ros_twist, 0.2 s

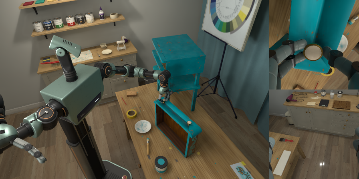R 365 -517 861, 77 -39 -50, -47 -88 -4, 126, tips 0 -75 146, 12 74 147, -12 74 147. L 429 468 332, 0 -1 -100, -38 -93 1, 23, tips 0 20 145, 12 -20 146, -12 -19 146. Camera 809 -561 1324, -41 67 -62, 88 47 -9

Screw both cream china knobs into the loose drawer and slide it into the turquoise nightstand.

right_twist: {linear: {x: -0.001, y: 0.002, z: 0.001}, angular: {x: 0.00, y: 0.00, z: 0.00}}
right_gripper: {position: 0.126}
right_thumb: {thumb_x: 0.000, thumb_y: 0.000, thumb_z: 0.000}
right_index: {index_x: 0.000, index_y: 0.000, index_z: 0.000}
right_middle: {middle_x: 0.000, middle_y: 0.000, middle_z: 0.000}
left_twist: {linear: {x: 0.000, y: 0.000, z: 0.000}, angular: {x: 0.02, y: -0.02, z: -2.06}}
left_gripper: {position: 0.008}
left_thumb: {thumb_x: 0.000, thumb_y: 0.000, thumb_z: 0.000}
left_index: {index_x: 0.000, index_y: 0.000, index_z: 0.000}
left_middle: {middle_x: 0.000, middle_y: 0.000, middle_z: 0.000}
